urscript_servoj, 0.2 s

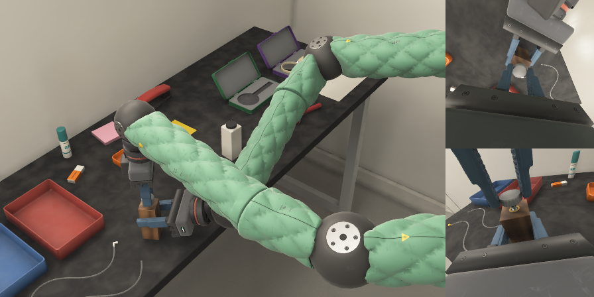R joints 64 46 -90 98 -15 -67 -78, 941 -283 62, 95 -24 -22, -24 -97 0, 40. L joints 76 -12 -72 43 65 -93 48, 928 -280 127, 0 0 -100, 6 100 0, 29. Torso joints 743. Camera 823 631 986, -6 -77 -63, -99 10 -3
servoj([1.1174, 0.7951, -1.5763, 1.7104, -0.2567, -1.1741, -1.3585]) # right
rq_move(163) # right
servoj([1.3309, -0.2086, -1.2577, 0.7464, 1.1369, -1.6274, 0.8454]) # left
rq_move(188) # left
set_torso([0.743])

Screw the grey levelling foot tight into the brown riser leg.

servoj([1.1160, 0.7953, -1.5762, 1.7116, -0.2632, -1.1752, -1.3541]) # right
rq_move(186) # right
servoj([1.3382, -0.2079, -1.2754, 0.7442, 1.1546, -1.6201, 0.3594]) # left
rq_move(255) # left
